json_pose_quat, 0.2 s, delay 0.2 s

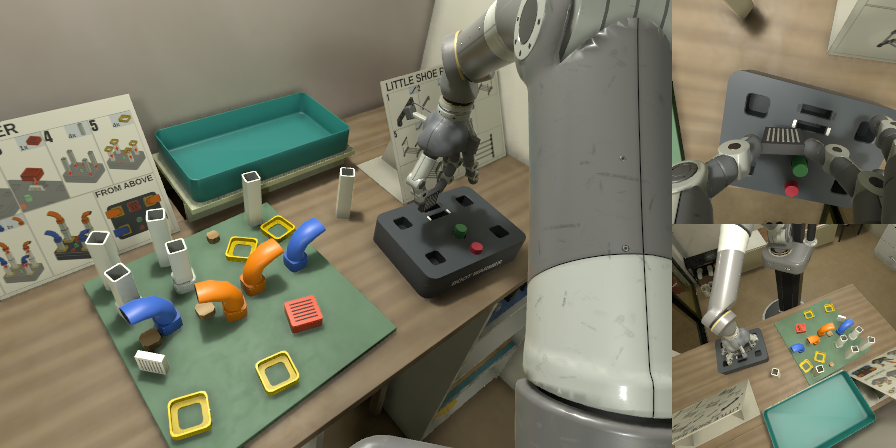R 707 64 156, 0 -1 -100, 77 -64 0, 40, tips 0 -34 176, 30 95 176, 0 30 178, -30 106 172. Camera -29 191 706, 73 6 -69, 16 -98 8
{"arm": {"position": [0.707, 0.064, 0.156], "rotation": [0.003, 0.906, 0.424, -0.003], "gripper": 0.040, "thumb": [0.000, -0.034, 0.176], "index": [0.030, 0.095, 0.176], "middle": [0.000, 0.030, 0.178], "ring": [-0.030, 0.106, 0.172]}}

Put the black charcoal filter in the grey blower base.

{"arm": {"position": [0.753, 0.045, 0.136], "rotation": [0.007, 0.941, 0.337, 0.001], "gripper": 0.025, "thumb": [0.000, -0.026, 0.174], "index": [0.030, 0.095, 0.177], "middle": [0.000, 0.017, 0.175], "ring": [-0.030, 0.108, 0.171]}}
